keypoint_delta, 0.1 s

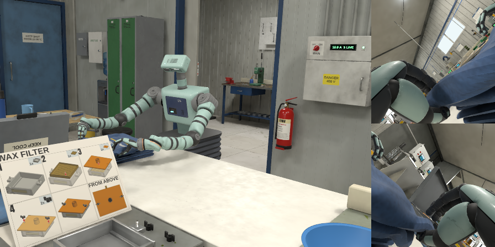R -577 495 1994, 7 68 -73, 6 -74 -67, 25, tips 13 20 104, 18 58 105, 4 58 105. L -337 503 1786, -73 68 -2, 68 73 1, 26, tips 12 -20 104, 18 -59 105, 3 -59 105. Base. Camera 1386, 1 19 98, 100 -3 0

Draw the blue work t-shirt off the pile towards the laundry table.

R505499503499503502500497496t500500500i500500500m500500500 L505499498503503500497497500t500500500i500500500m500500500 B500500500
